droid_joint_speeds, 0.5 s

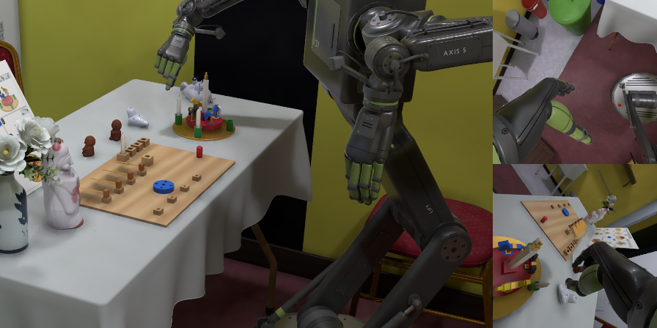R joints 52 92 -85 76 -26 57 59, 357 -525 877, 25 4 -97, 36 93 13, 14, tips 15 26 124, 15 68 125, 6 44 74, -10 40 66, -21 39 59. L joints 65 132 -69 136 101 -77 41, 140 429 1030, -47 -32 -83, -68 -47 56, 96, tips 15 12 123, 21 -106 124, 4 -106 125, -13 -107 122, -28 -104 102. Torso joints 452. Base. Camera 721 1685 1635, -24 -88 -41, -97 24 6

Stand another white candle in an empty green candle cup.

[-0.03, 0.13, -0.10, 0.38, 0.57, -0.68, -0.11, 0.85, 0.000, 0.000, 0.000, 0.000, 0.000, 0.000, 0.000, 0.000, 0.000, 0.000, 0.000, 0.000, 0.000, 0.000, 0.000, 0.00, 0.00, 0.00, 0.00, 0.00, 0.00, 0.00, 0.00, 0.000, 0.000, 0.000, 0.000, 0.000, 0.000, 0.000, 0.000, 0.000, 0.000, 0.000, 0.000, 0.000, 0.000, 0.000, 0.000, 0.000, 0.000, 0.000]
